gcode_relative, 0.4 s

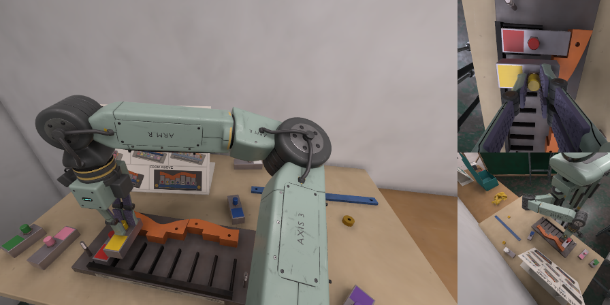R 427 341 116, 0 1 -100, 98 19 0, 15. Base. Camera 241 28 481, 80 27 -54, 32 -95 0

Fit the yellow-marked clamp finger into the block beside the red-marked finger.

G91 G1 X-1.3 Y-3.8 Z-10.4 A0.1 B-0.2 C-1.5 S0.3
